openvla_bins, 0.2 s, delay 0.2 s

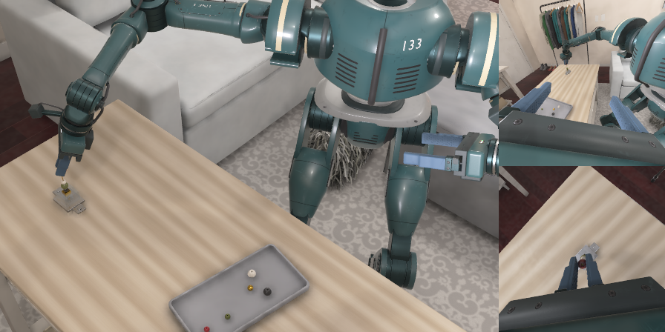R -428 2 1432, -41 71 57, -22 -69 69, 16. L 313 -33 1153, -87 -13 48, 49 -33 81, 110. Base. Camera 1119, 0 -71 -70

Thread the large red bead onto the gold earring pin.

128 130 129 128 128 128 30 128 128 128 128 128 128 255 128 128 128
